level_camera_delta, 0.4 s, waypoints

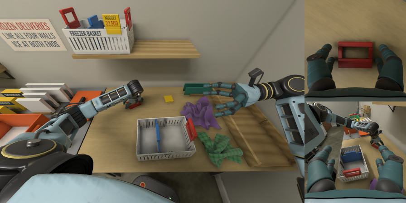R 223 276 259, -96 27 3, 7 13 99, 108, tips 19 -62 131, 19 62 131, -19 62 131, -19 -62 132. L -137 548 485, -22 90 37, 85 0 52, 108, tips 19 62 131, 19 -62 131, -19 -62 131, -19 62 131. Base. Head 20 48. Camera 570, 0 75 67, 100 0 0

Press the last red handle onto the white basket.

R500500500500500500501t500500499i500500501m500500500r500500500 L500500500500500500503t500515495i500485494m500535502r500464502 E500500
